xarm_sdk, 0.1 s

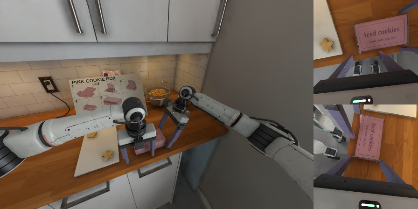R 526 -149 25, -6 41 -91, 99 14 0, 110. L 443 -14 28, 8 0 -100, 9 -100 0, 99. Base. Camera 158 -21 458, 83 -20 -52, -23 -97 0
right.set_servo_cartesian([526.0, -148.7, 25.3, -179.9, -24.7, 97.7])
right.set_gripper_position(730)
left.set_servo_cartesian([443.3, -14.4, 27.5, 179.8, -4.8, 5.1])
left.set_gripper_position(661)
base.move(0.0, 0.0, 0.0)

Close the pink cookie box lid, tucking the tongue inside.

right.set_servo_cartesian([527.3, -164.4, 44.4, -179.9, -22.4, 97.4])
left.set_servo_cartesian([431.4, 1.3, 51.9, 179.4, -10.0, -0.2])
